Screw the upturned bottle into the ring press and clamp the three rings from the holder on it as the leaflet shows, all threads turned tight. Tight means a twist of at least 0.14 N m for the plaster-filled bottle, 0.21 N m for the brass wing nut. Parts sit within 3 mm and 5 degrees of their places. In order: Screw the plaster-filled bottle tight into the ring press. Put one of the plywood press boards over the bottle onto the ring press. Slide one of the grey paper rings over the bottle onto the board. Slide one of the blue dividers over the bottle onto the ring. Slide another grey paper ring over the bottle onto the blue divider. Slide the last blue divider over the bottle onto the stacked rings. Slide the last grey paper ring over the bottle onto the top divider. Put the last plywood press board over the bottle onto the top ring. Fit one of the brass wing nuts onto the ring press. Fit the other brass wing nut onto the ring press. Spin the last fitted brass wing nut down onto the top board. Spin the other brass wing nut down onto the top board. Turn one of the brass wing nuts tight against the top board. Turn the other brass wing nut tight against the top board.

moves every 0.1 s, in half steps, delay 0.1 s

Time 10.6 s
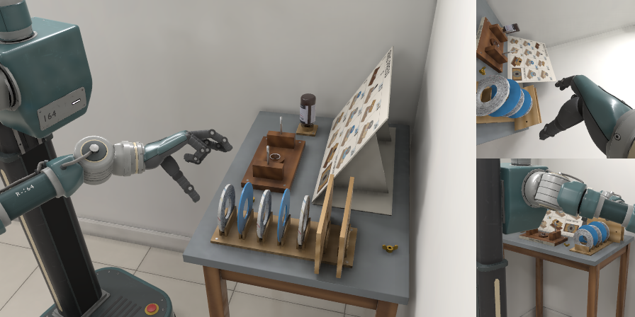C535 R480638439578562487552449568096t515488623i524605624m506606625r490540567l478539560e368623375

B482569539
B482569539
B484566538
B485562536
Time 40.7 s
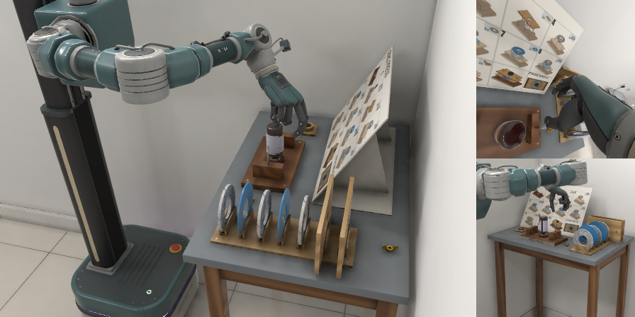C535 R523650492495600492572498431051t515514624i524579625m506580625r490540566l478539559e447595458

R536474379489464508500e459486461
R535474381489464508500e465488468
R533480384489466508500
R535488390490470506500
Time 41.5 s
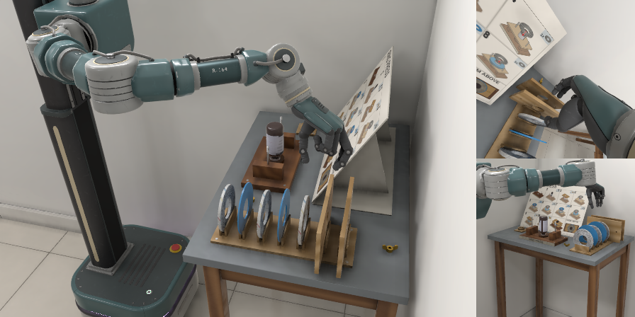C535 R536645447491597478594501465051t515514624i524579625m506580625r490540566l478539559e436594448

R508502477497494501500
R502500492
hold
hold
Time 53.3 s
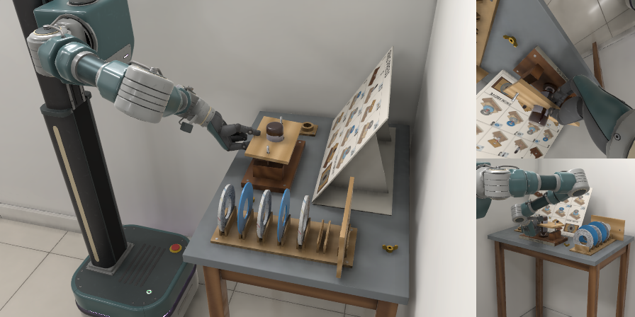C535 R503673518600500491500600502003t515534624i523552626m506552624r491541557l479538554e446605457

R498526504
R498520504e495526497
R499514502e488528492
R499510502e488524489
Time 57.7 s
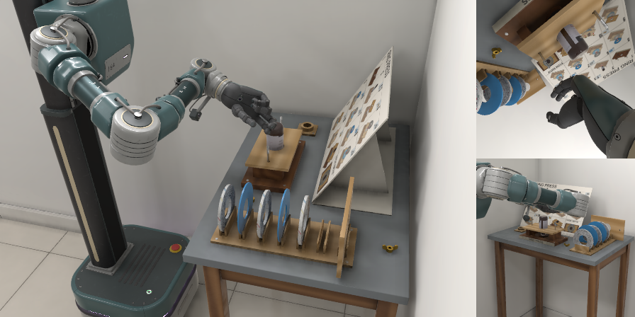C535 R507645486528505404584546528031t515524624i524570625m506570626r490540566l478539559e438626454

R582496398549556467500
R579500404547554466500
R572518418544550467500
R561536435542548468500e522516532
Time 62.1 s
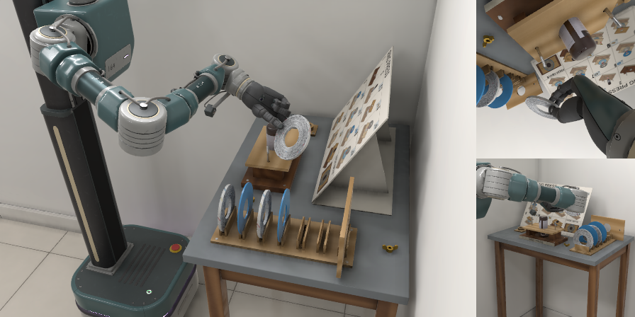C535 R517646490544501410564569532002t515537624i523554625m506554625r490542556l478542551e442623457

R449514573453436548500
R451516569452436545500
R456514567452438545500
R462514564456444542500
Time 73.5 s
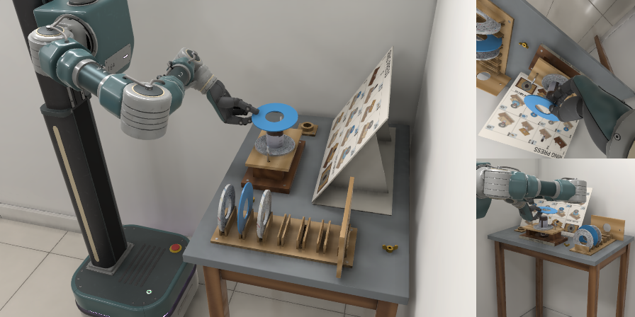C535 R502653517594506466496600505000t515540624i522553625m506552625r490543556l478542551e446614458

R500514513
R499508506t501519492i499491497r500501500
hold
hold
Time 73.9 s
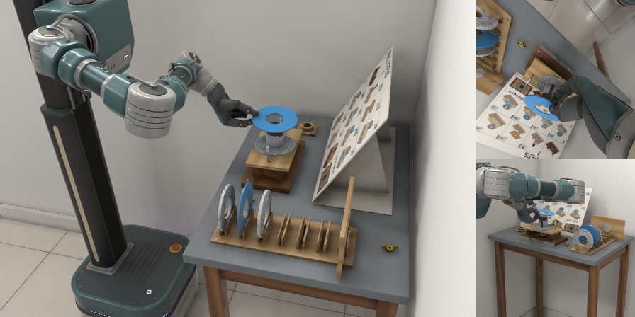C535 R502656519595507470493600502000t515540624i523553625m506552625r490543556l478542551e447615460

hold
R498506504493500505500
R498512504486500511500
R498520504486498509500
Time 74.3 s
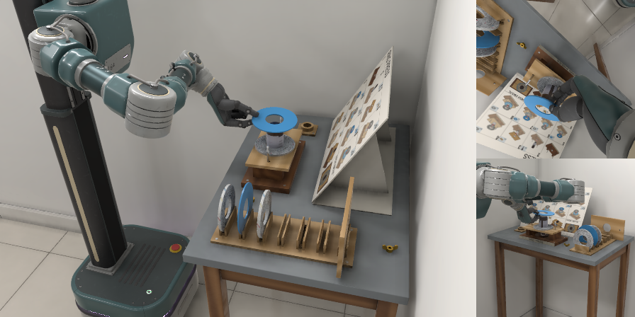C535 R502657519595508469491600499000t515540624i523553625m506552625r490543556l478542551e448615460

R498526504
R496528503
R499524502
R504516502
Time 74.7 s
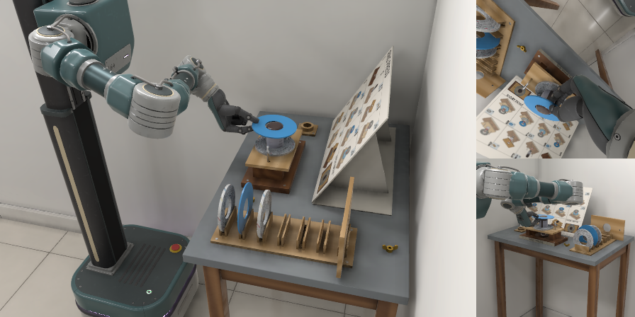C535 R502662520595510470488599495000t515540624i523553625m506552625r490543556l478542551e449616462

R504512502
R501516503
R499524502
R499530502
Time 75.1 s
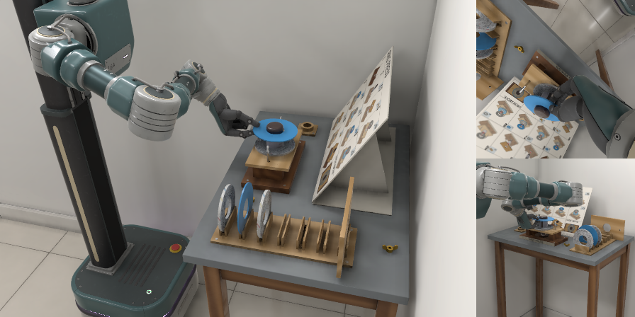C535 R503665520595510470488599495000t515540624i523553625m506552625r490543556l478542551e449618462

R499528502
R499520502
hold
hold
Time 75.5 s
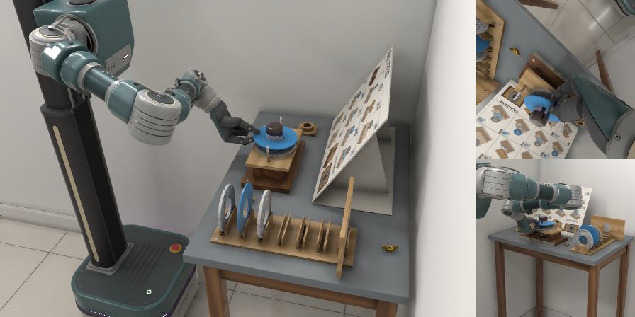C535 R503670519595510470488599495000t515540624i523553625m506551625r490543556l478542551e448621463

Rt500515494i499493497m500492495
Rt500505498i500498499m500497498
Rt500499500i500501500m500501500
Rt500499500i500502500
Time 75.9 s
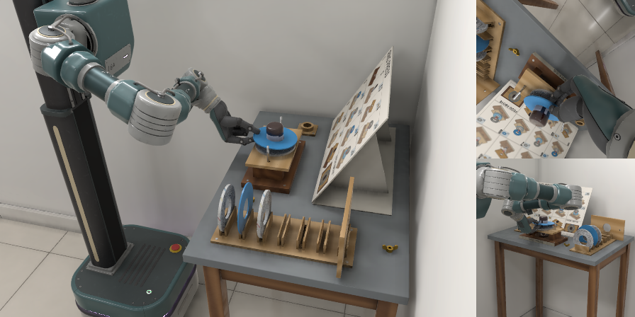C535 R503670519595510470488599495000t515538624i524553625m506552625r490543556l478542551e448621463

Rt500499500i500502500m500502500
Rt500499499i500503500m500503500
Rt500495499i500506500m500509500r500499501l500499501
Rt500488500i500511500m500516500r500500503
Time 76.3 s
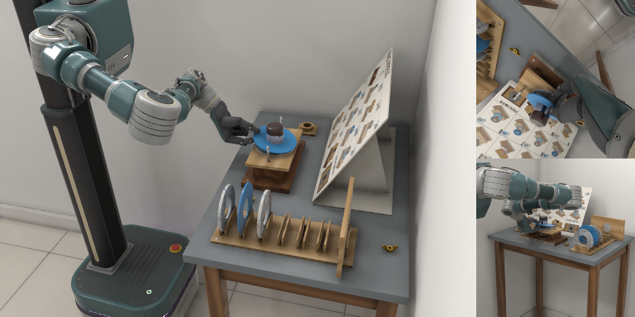C535 R503670519595510470488599495003t515536624i524556625m506553624r490543556l478542551e448621463

Rt500487500i500513500m500519500r500499505l501498505
Rt500491500m500522501r500497505l501499504
Rt500497500m500521502r500498506l501498504
Ri500506501m500519504r500500503l500499505
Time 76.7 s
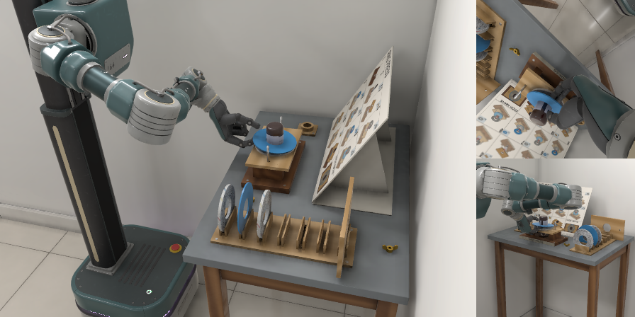C535 R502669520595510470488599495026t515524624i523566624m506565621r490541561l479540555e448621463

R502506501t500500501i500507501m500516504r500501503
R499508502r500500502
R494510503i501508501m501516505
R489514503m501516506
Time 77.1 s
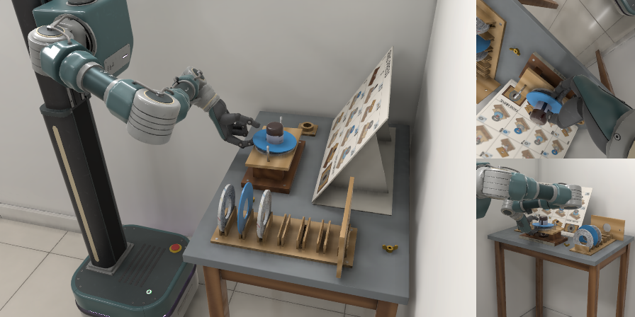C535 R502669520595509470489599495029t515524625i523567625m506568621r490541565l478539559e448621463

R487514504i501508501m501516506
R489510503m501514506
R491510504m501511505r500500501
R489508503i500499501m501509504
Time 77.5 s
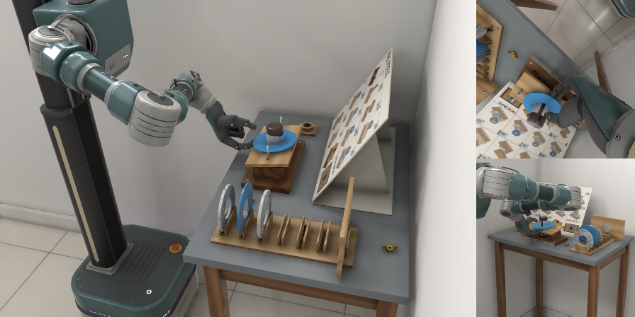C535 R500670521595510470488599495035t515524625i524574626m506575626r490541565l478539559e448622463

R488508505i500497500m501508503
R486498506500502500500i500495500m500498500
R483488507502504496500m499489497
R478472502509512491500m499488497
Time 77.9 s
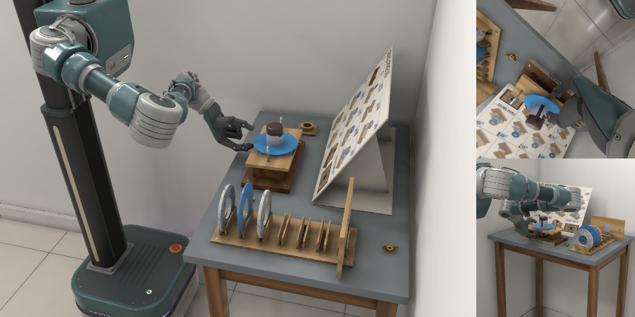C535 R498671521595510469488599495037t515524625i524571626m507580629r490541566l478539560e448623464

R478462495517524484500m500492497
R481450485527538474500
R486444479536548465500m500499499e493516501
R492442471542556459500
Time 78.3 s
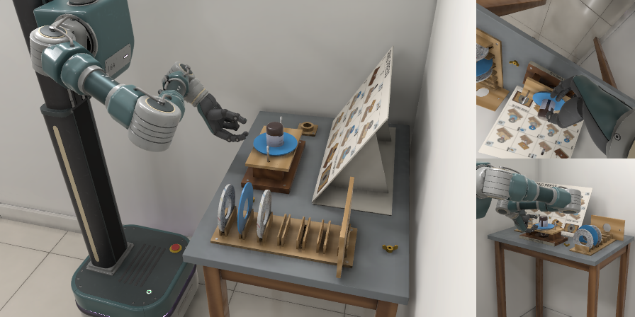C535 R493663518588503453502599510031t515524625i524570626m507570625r490541566l478539560e447625464

R498446465544560458500
R504458457544562458500
R513466448545562456500e489502487
R523478438545560456500e486490479
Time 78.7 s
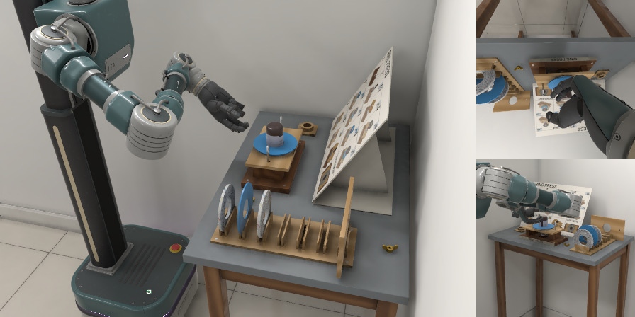C535 R492653509562501421539587531031t515524625i524570626m506570625r490541566l478539560e445630463

R529484432544560455500e480494474
R531492428545560456500e472514476
R531492428545562456500e472522481
R530492425545560456500e470522480
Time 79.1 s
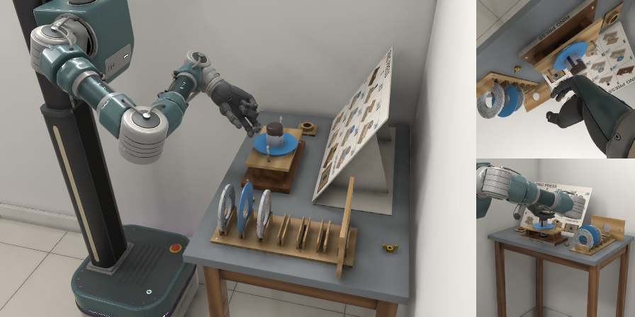C535 R497651494526514404576559529031t515524625i524570626m506570625r490541566l478539560e441629459

R531490424545560456500
R531494424544558458500
R532502426542556459500
R532516429538552461500
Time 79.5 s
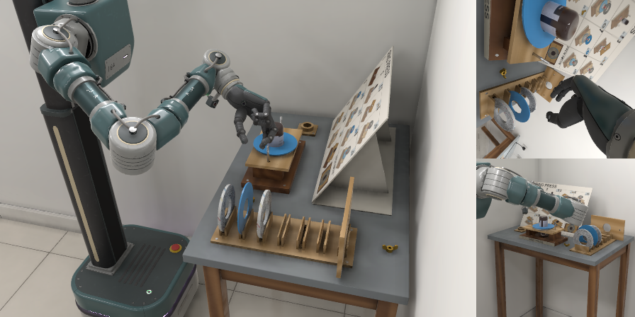C535 R502651479494542409596526506031t515524625i524570626m506570625r490541566l478539560e436634456

R532530433536548465500
R530538443531542471500
R527540453524534476500
R521532468516522481500
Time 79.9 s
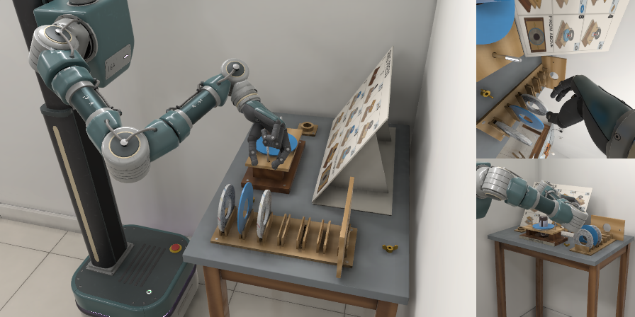C535 R507658466479564426597506477031t515524625i524570626m506570625r490541566l478539560e432639456

R513522480511514488500
hold
R500502500
hold
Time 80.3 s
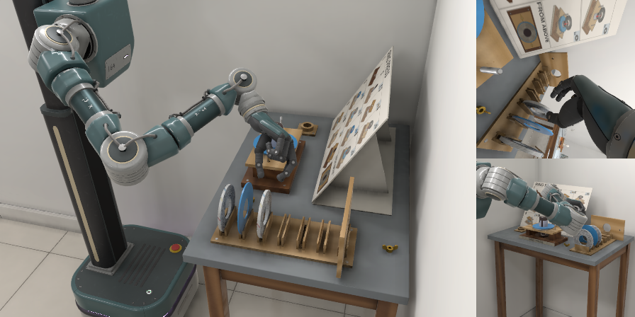C535 R510662462478571433595501469031t515524625i524570626m506570625r490541566l478539560e431642456

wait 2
R497506496t500506500i500493500m500495500
R495514488
R491524478t500506500i500493500m500495500e479500484
R489530469t500505500i499493500m500495500
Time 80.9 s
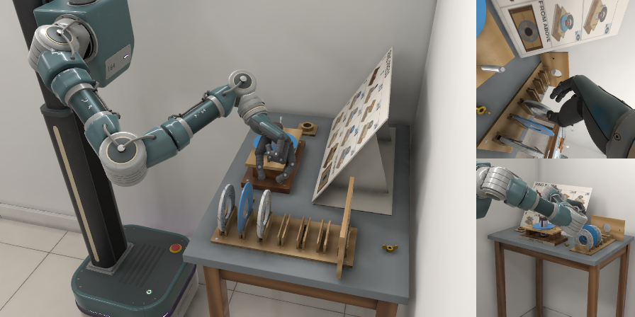C535 R509663461478571433595501469023t515528625i524565626m506566625r490541566l478539560e430642456

R490528472t500505500i500493500m500495500
R492522480t500505500i500493499m500495500
R497508492499500497500t500505500i500493499m500495500
R498502499t500506500i500493500m500495500
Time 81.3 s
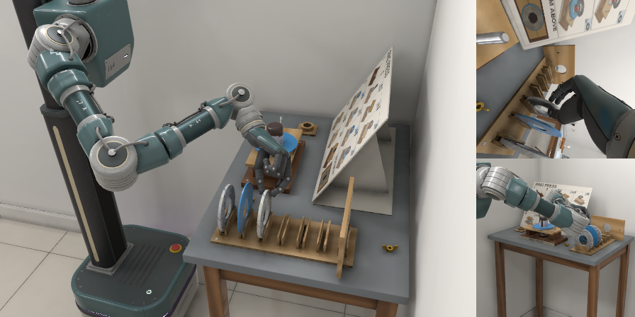C535 R507669455478570433595501469010t515534625i524557626m506561625r490541566l478539560e425643453

Rt500502500i500498500m500495500
Rt500501499i499500499m500495500
Rt500500499m500495500
Rt500509498i499492498m500499499
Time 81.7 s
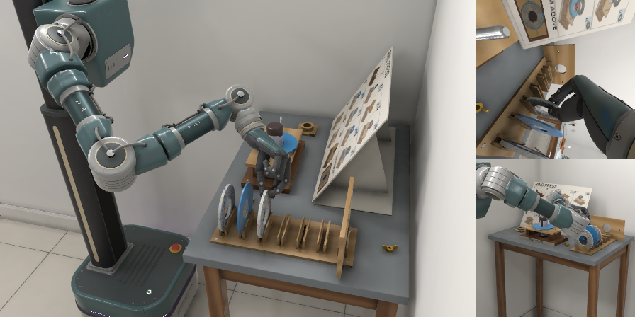C535 R508669455478571432595500469005t515535625i524554627m506555626r490541566l478539560e425643453

Rt501517495i498489497m500496497r500500498l501501498
Rt502525491i497485495m499493495r500500497
Rt503525490i496485494m499491495l501501497
R499498502r500500497
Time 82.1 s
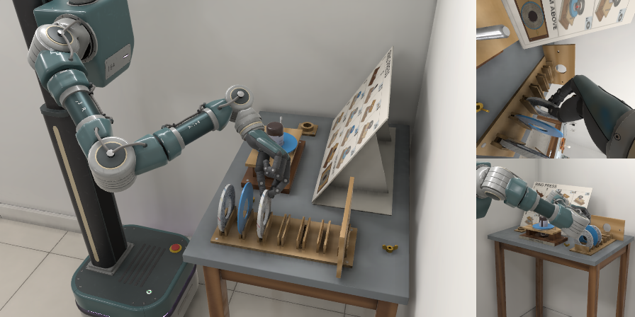C535 R508669455478571433595500469002t515536625i524552626m507553625r490541565l479539558e424643453

R498486504r500500497l500500498
R497470505499498502500m499494497l500500498
R497442514495492506500r500500497l500500498
R498422526487482511500
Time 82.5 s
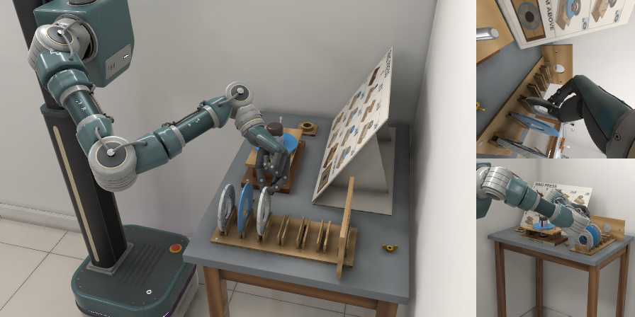C535 R507666455478570432595500470001t516535625i526551626m506552624r490541561l479540555e425642453

R497414548476468521500r500500497l500501498
R496420563466458530500
R494440580458448537500e537456503
R492464588455442540500t506526490i495491496m500491496r500501498l500501498
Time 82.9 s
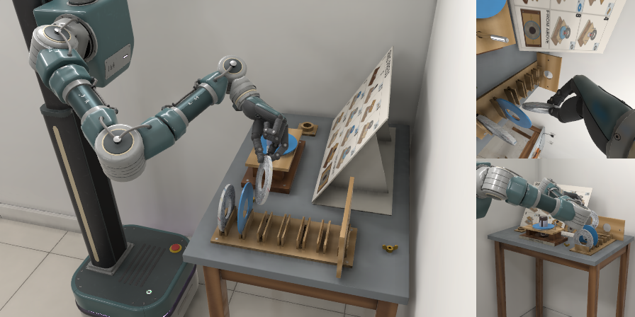C535 R507649464486554417599512491001t513535625i525548625m505554625r490541558l478541553e430636452

R488488593451438542500
R486500592450436544500
R483504588450434544500t507526490i497490496r499501499
R483506586450434544500
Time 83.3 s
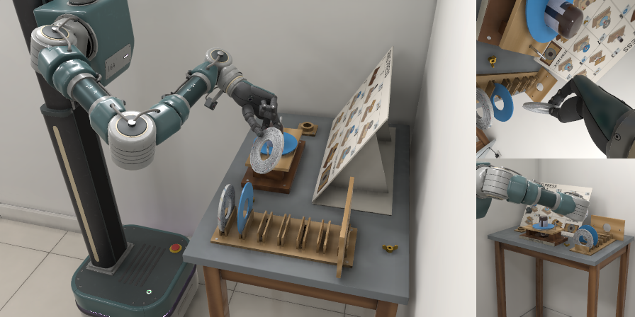C535 R507646482514523404587543523001t512535625i523549625m506554625r490541557l478542551e437629454

R481506580450436544500
R480508573450436544500
R481512567450436544500e515464501
R481516562450436544500e515460501
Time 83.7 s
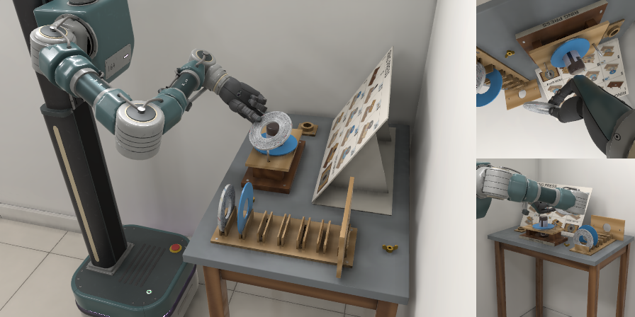C535 R505646497553502415554576535002t513535625i523550625m506554625r490542556l478542551e441624456

R485518560450436544500t508526490r500501499e515456501
R487516556450436544500
R491516552454440541500
R496516547461448536500
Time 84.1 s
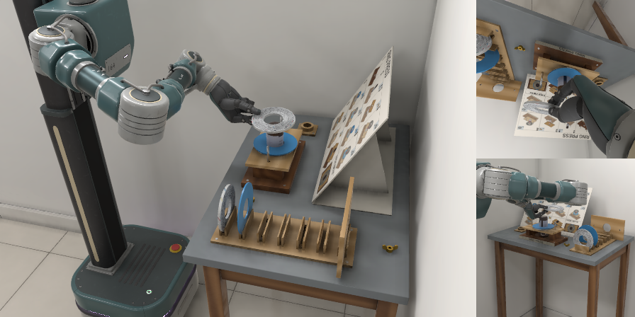C535 R503650510585499447514597520002t513535625i523550625m506554625r490543556l478542551e444616457

R498520542470462527500
R500522534480474517500
R500522522491488509500
R501516512
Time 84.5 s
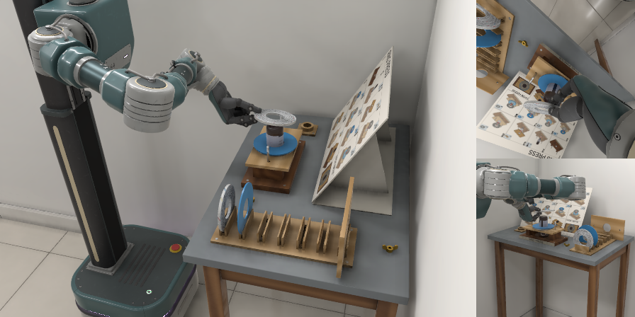C535 R504654518595506469494600502002t513535625i523550625m506554625r490543556l478542551e447611459

R499508506500500500500
Rt509527489i498488495m500493496
hold
hold
